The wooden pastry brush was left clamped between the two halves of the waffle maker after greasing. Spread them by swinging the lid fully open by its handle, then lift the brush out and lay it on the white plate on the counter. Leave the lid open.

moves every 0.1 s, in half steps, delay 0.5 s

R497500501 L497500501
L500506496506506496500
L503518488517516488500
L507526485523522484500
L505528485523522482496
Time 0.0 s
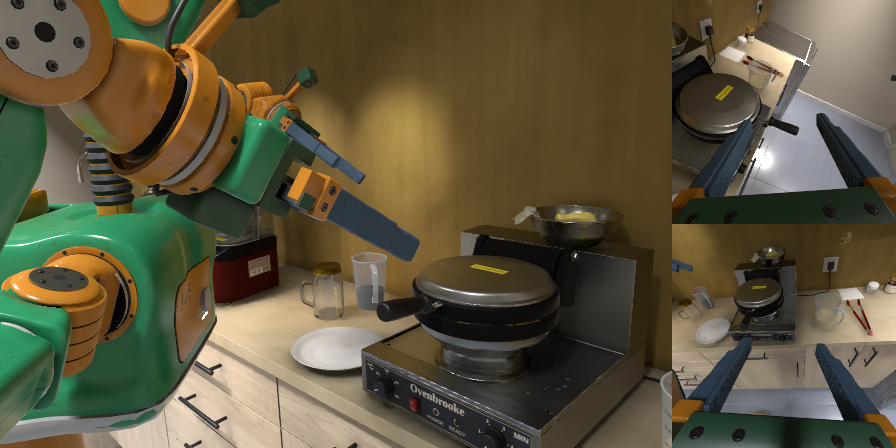C512 R505521343557550565566518428080e448535293 L505520439565549442457461418080e445532493

L505528485523522482500
L505528485525524483500
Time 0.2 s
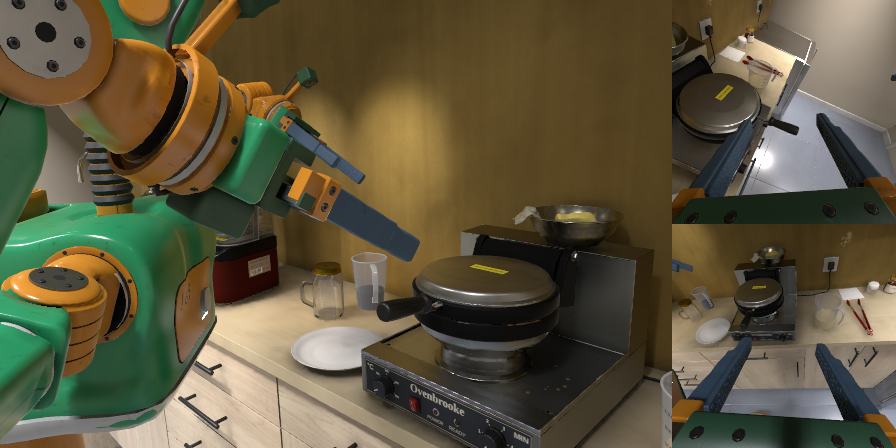C512 R505521343557550565566518428080e448535293 L505520439565549442457462418080e445532493

L507528485524524485500
R498500499 L508528486523522484500
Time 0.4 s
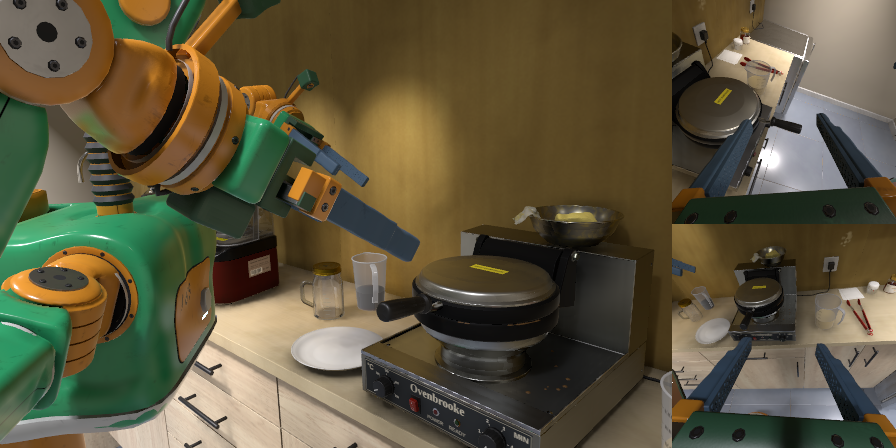C512 R505521343557550565566518428080e448535293 L506523437564550442449470419080e444532493

L507528485523522482500
L505526485525524483496
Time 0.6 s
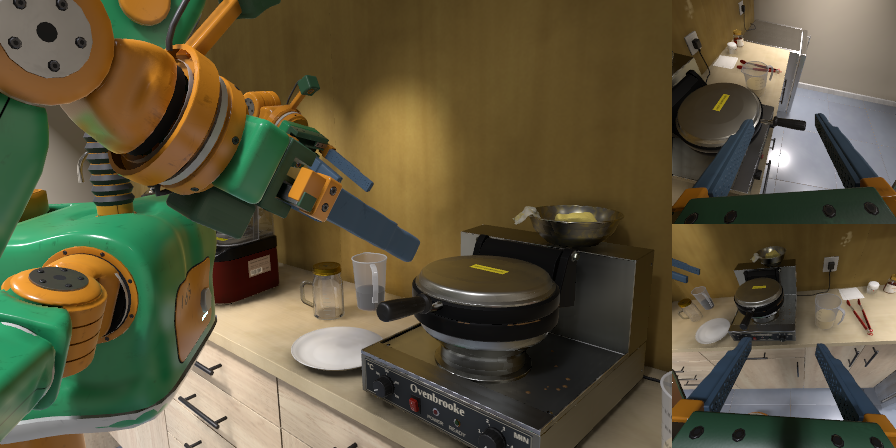C512 R505521343557550565566518428080e448535293 L507526436562551441441481422076e442532493

L504526486525524483500
L506528487523522482500
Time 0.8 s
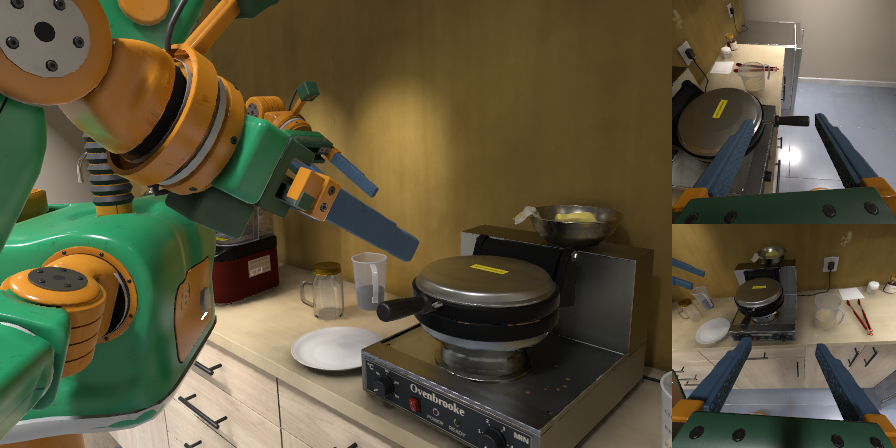C512 R505521343557550565566518428080e448535293 L508529434560553440433492426076e442532493

L508528488523522484500
L507528485524522485500
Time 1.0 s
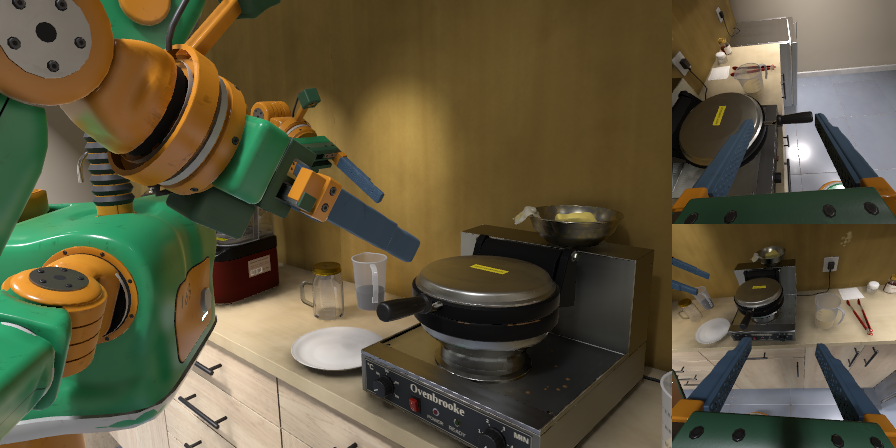C512 R505521343557550565566518427080e448535293 L509532432559554440427503431076e443532493

L507528485525522483500
L506528487523522482496
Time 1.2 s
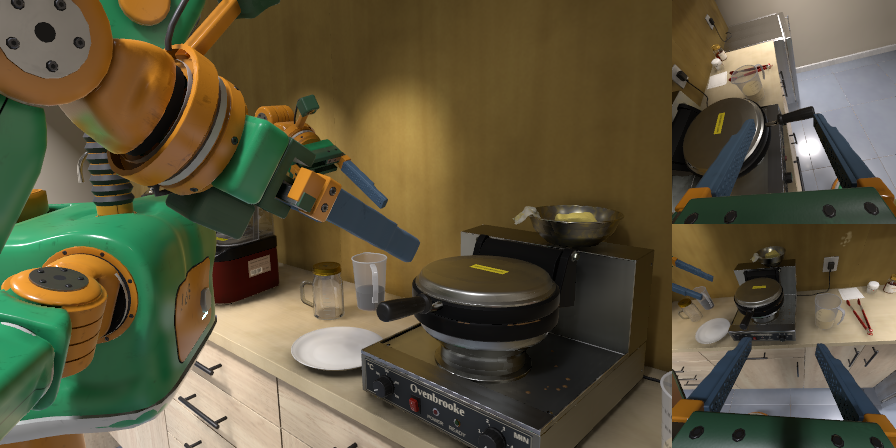C512 R505521343557550565566518427080e448535293 L510535430557556440422514439072e445533493

L506526487523524484500
L506526487524524485500
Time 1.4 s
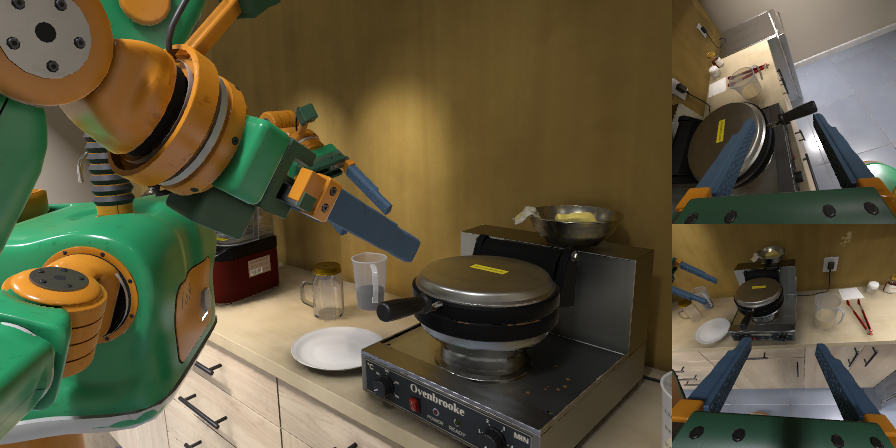C512 R505521343557550565566518427080e448535293 L511539429555558440418526450072e448534493

L508528486525522483500
L508528486523522482500
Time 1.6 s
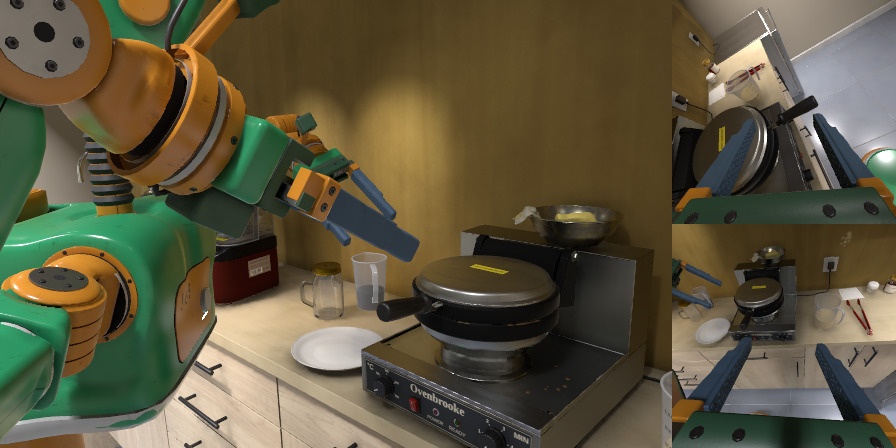C512 R505521343557550565566518427080e448535293 L512541427554560441416534457072e450535492

L508528486523522482500
L508530486525522483496
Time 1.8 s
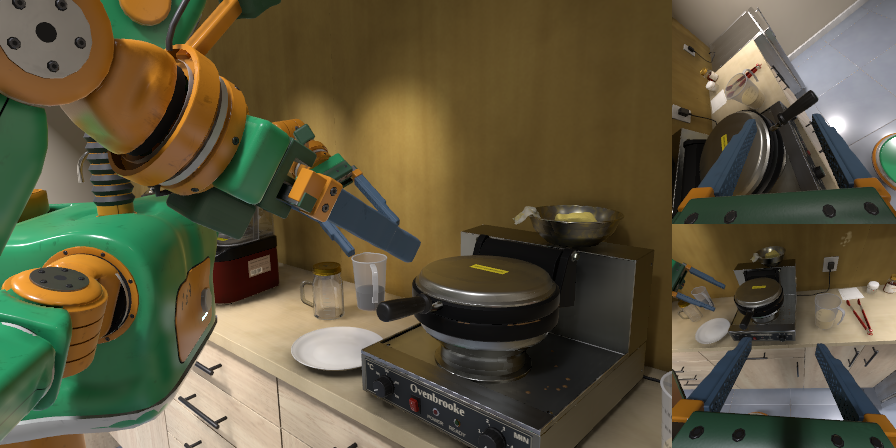C512 R505521343557550565566518427080e447535293 L513545426553562441415544471068e453536492

L511532485525522483500
L514532484523522484497
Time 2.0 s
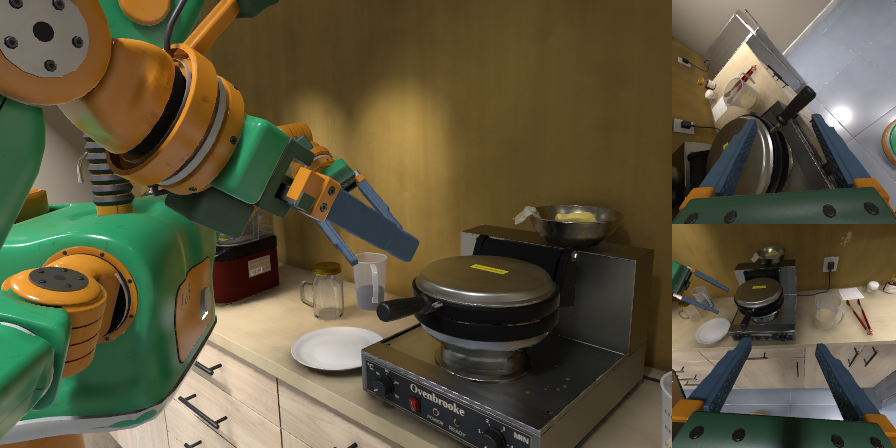C512 R505521343557550565566518427080e447535293 L514547424552563442416550480068e455537491

L514534482523522484500
L518536480525522483500
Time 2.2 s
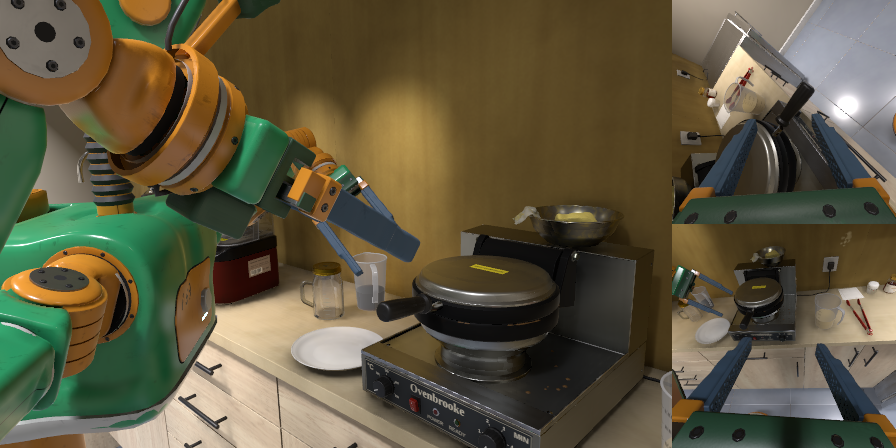C512 R505521343557550565566518427080e447535293 L515551422551565444419559494068e459539490

L521540477525522483500
L527544475523522484496
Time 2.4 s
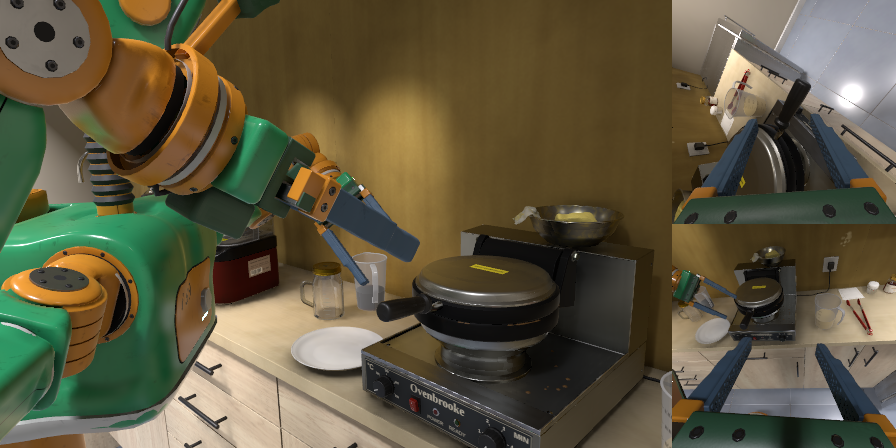C512 R505521343557550565566518427080e447535293 L516554421551567445422563504064e460540490

L527542475520520485500
L523536478517516486500
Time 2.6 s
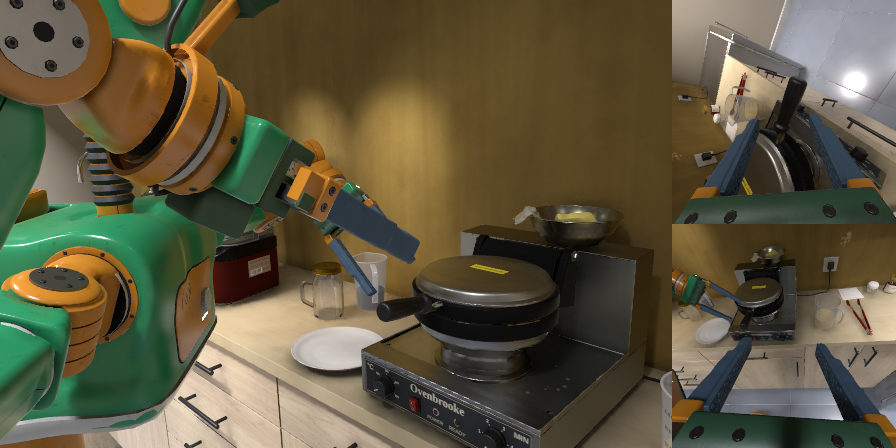C512 R505521343557550565566518427080e447535293 L518557419550568447427566515062e463542489

L515524487513510491500
L506510496
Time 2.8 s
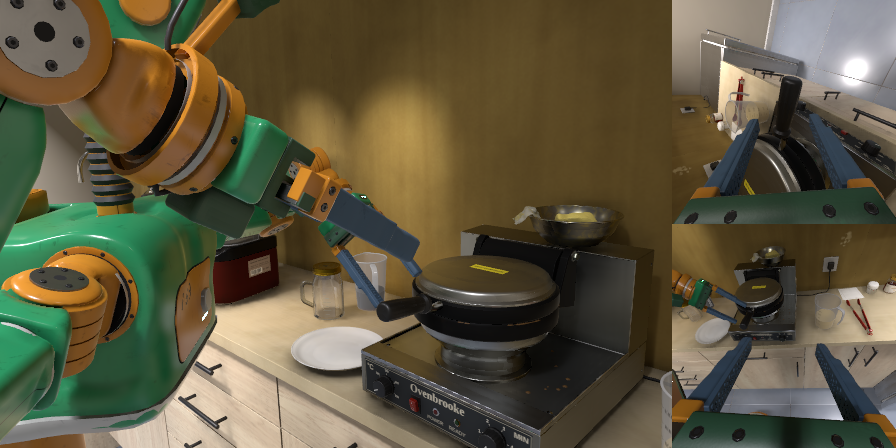C512 R505521343557550565566518427080e447535293 L520562417551570449433569528062e467544487

hold
hold
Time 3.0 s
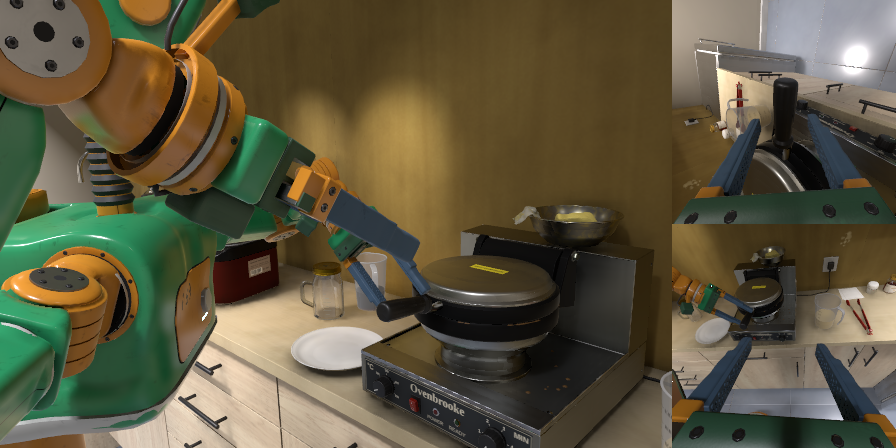C512 R505521342557550565566518427080e447535293 L523567414550571450440570539058e471546484

hold
L497500501
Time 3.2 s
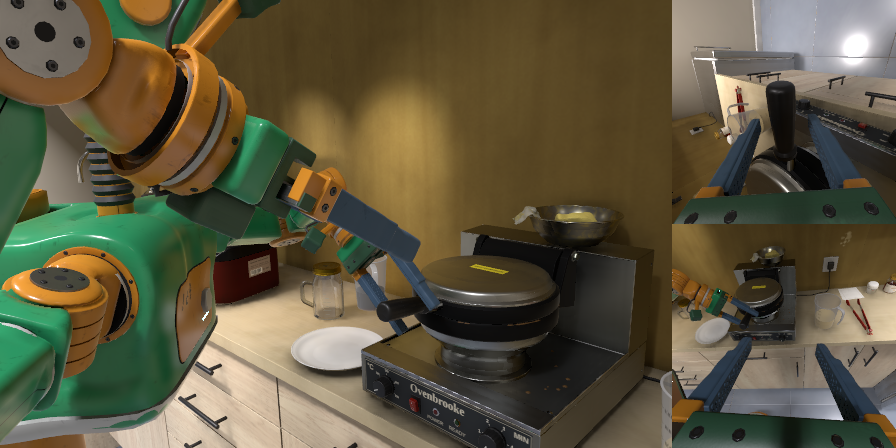C512 R505521342557550565566518427080e447535293 L526570411551571452446570546058e474548482

L497500503
hold
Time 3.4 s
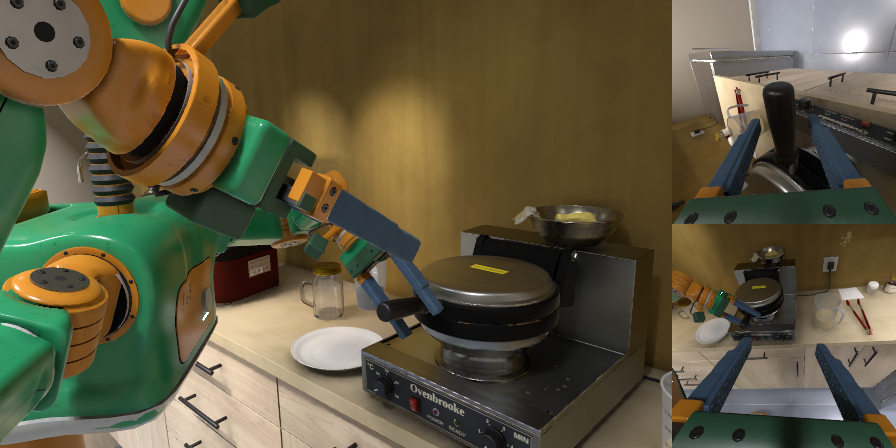C512 R505521342557550565566518427080e447535293 L527571411551572453447570548058e475549481

hold
L497500501500500500460
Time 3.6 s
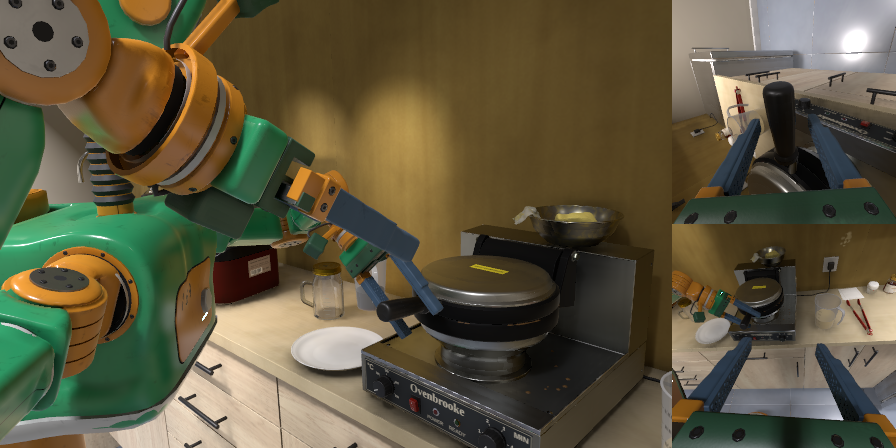C512 R505521343557550565566518427080e447535293 L526571411551572452447570548058e475549481

L497500501500500500460
L497500501500500500460
L497500501498500499467
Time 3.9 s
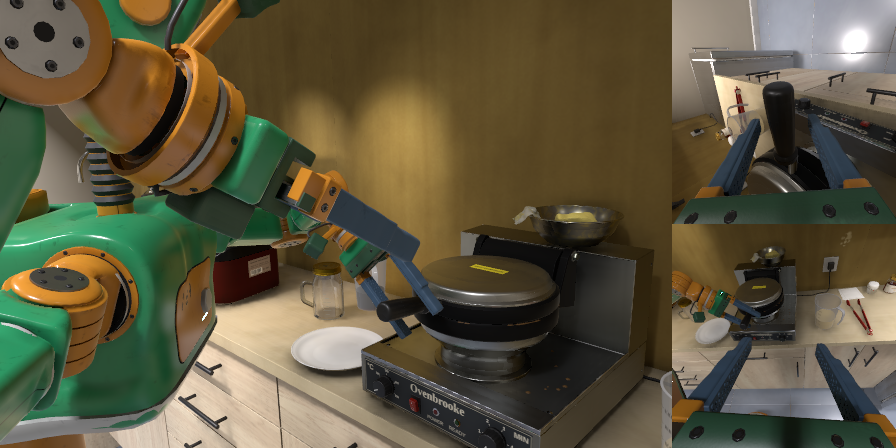C512 R505521342557550565566518428080e447535293 L526571411551572452446570547058e475549481

L497500503
L497484501492496499500
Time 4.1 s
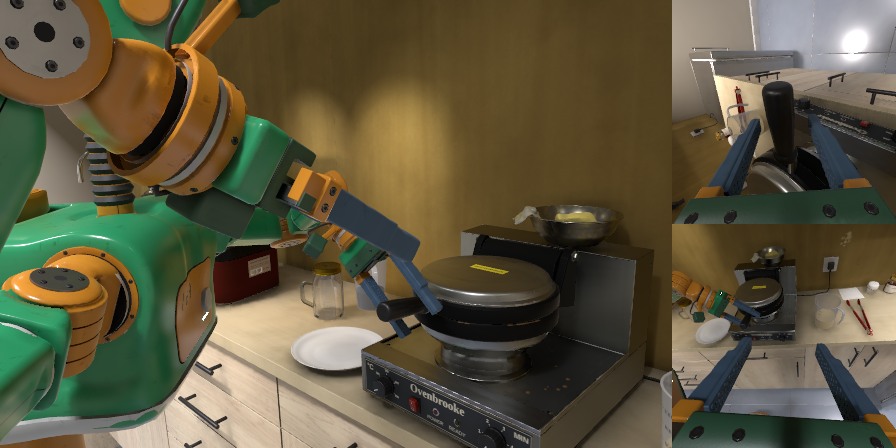C512 R505521342557550565566518428080e447535293 L526571411551572452446570547058e475549481

L500458500483490494500
L502434501473484492500
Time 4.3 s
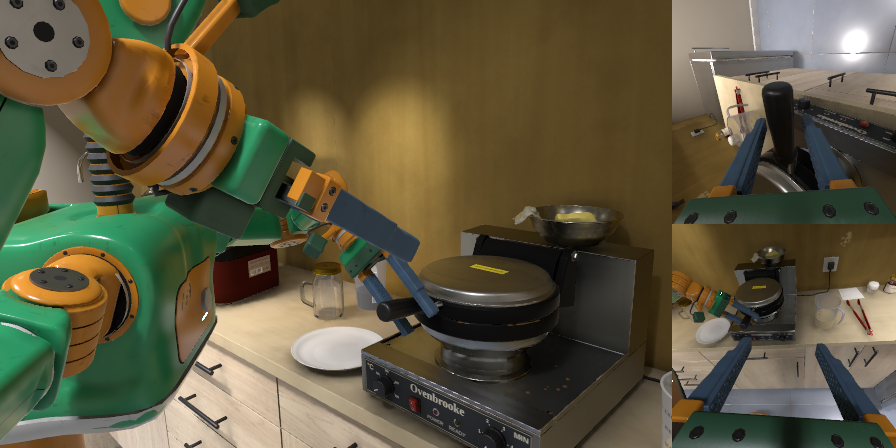C512 R505521342557550565566518428080e447535293 L526571411551572452446570548033e475549481

L504422502467480490500
L507420503465480491500
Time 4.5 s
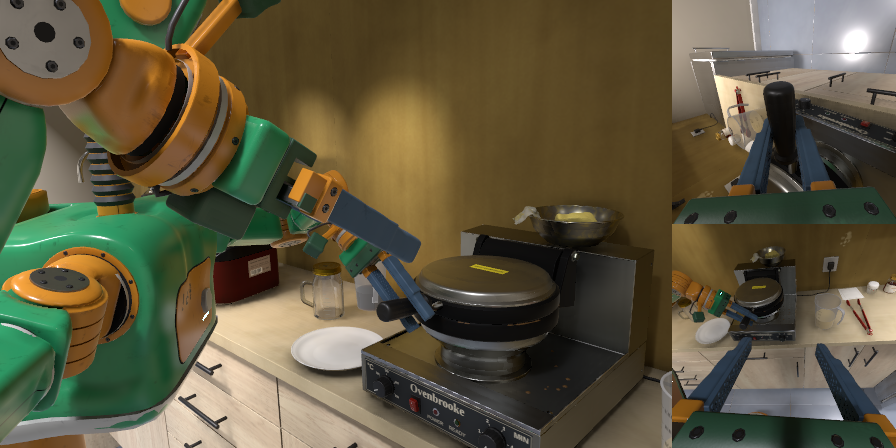C512 R505521342557550565566518428080e447535293 L526571411551571452447570547024e474549481

L509420504464480493500e486482511
L512420508462478496500
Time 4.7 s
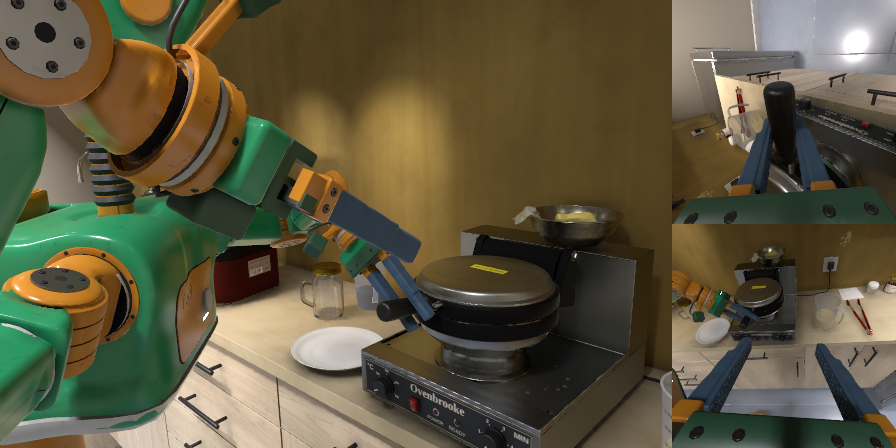C512 R505521342557550565566518428080e447535293 L526569411552570451446571544024e474548482

L515422511464478497500
L517422512466478498500
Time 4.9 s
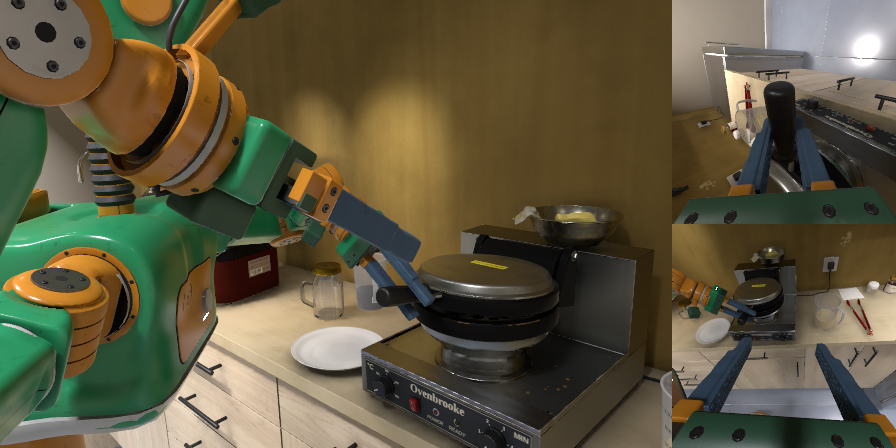C512 R505521342557550565566518428080e447535293 L527564411555566449445575536024e473548482

L519424515463478499500
L520426518462478501500
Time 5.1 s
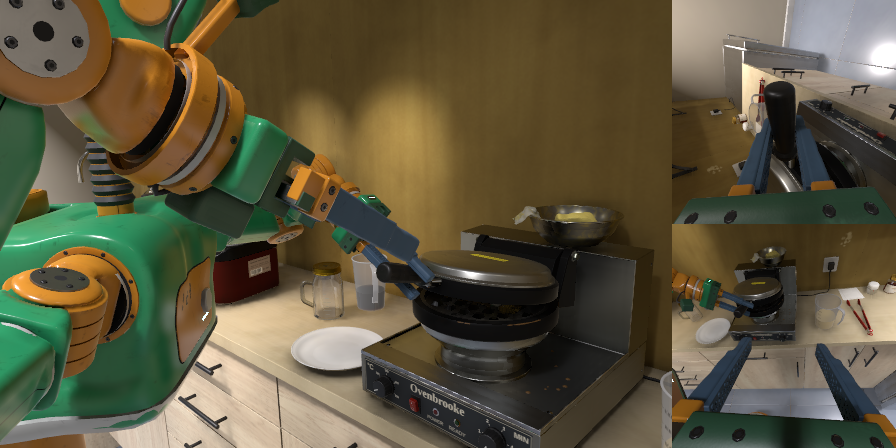C512 R505521343557550565566518428080e447535293 L527556411560558445444580523024e472546483

L521426521464478501500
L522428523464480501500
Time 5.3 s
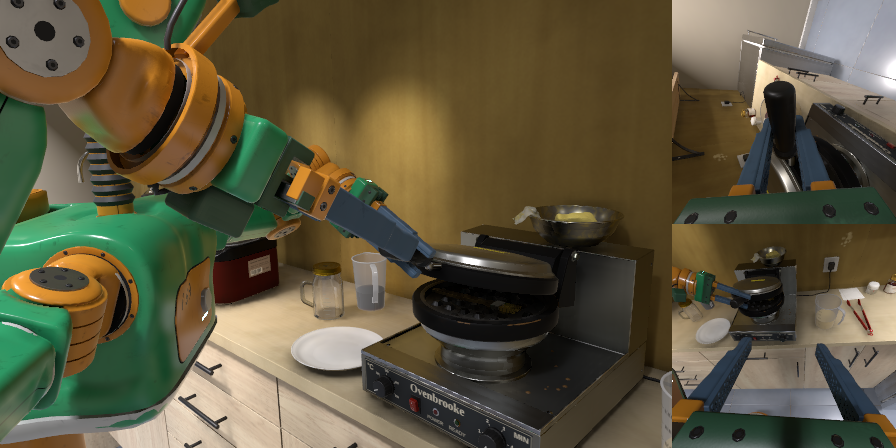C512 R505521343557550565567518428080e448535293 L528548412565551443443582509023e470544485

L523428526464480501500
L524430529464478501500
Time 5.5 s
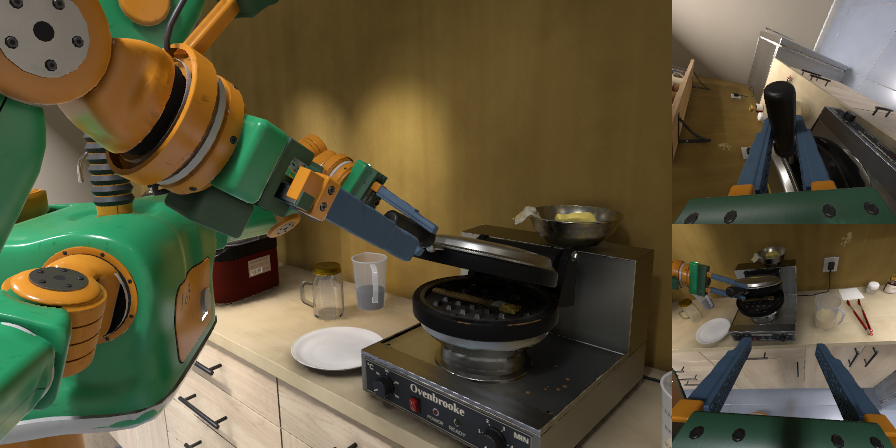C512 R505521343557550565566518428080e448535293 L530540413569545443443582495023e470543485

L525430531464478501500
L526434534464480501500
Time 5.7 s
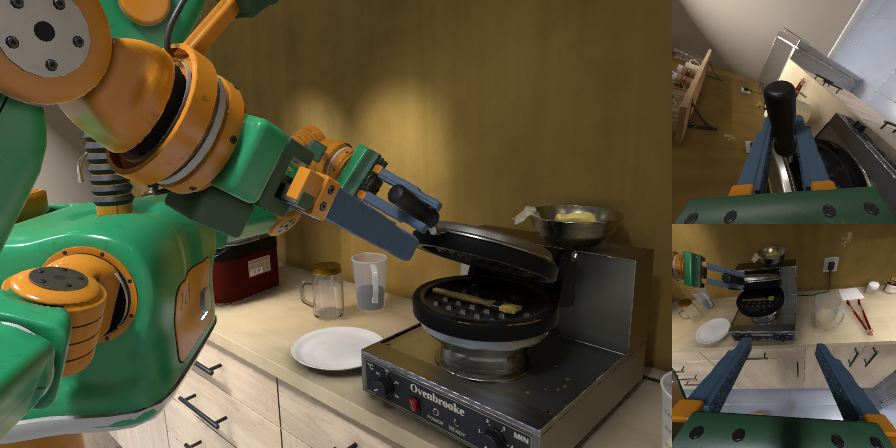C512 R505521343557550565566518428080e448535293 L532533415572538442443579480023e471542485

L527436536462480501500
L528438539462480501500
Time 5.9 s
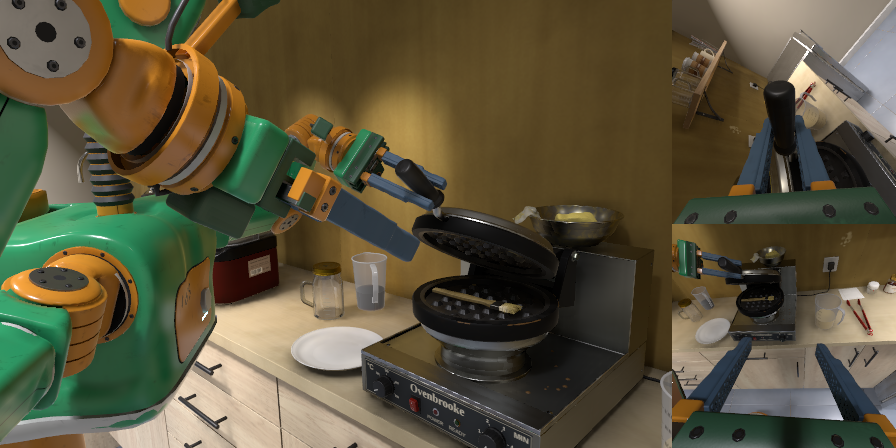C512 R505521343557550565566518428080e448535293 L534526418575533443442575467024e472541484

L529438542462480501500
L533442543463480499500
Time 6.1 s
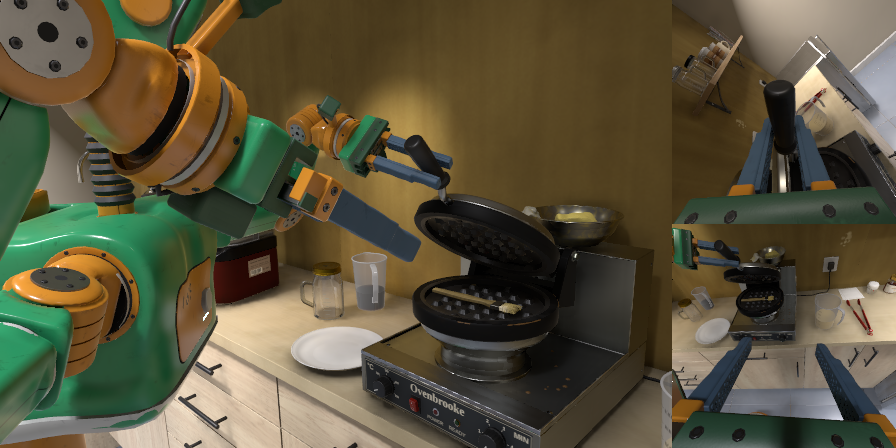C512 R505521343557550565566518427080e448535293 L537519421579528445444569454024e473540483

L536444547464480497500
L540448549464478497500
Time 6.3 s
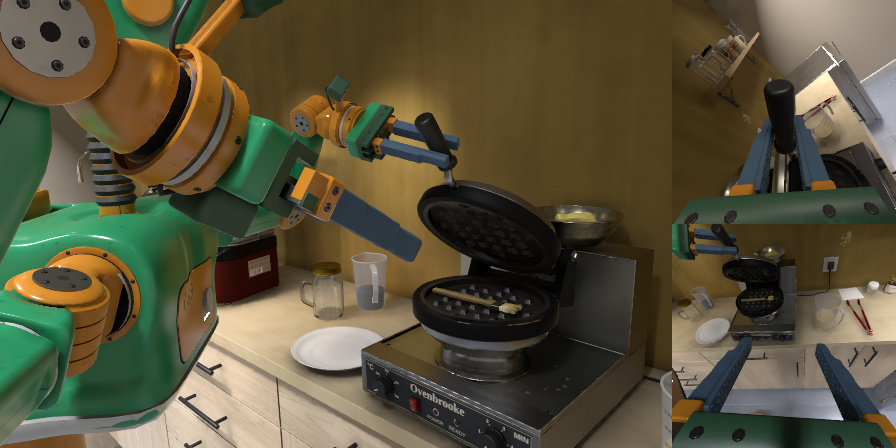C512 R505521343557550565566518427080e447535293 L542511425583521448447559439023e475538482

L542450552463478494500
L548454554466476493500
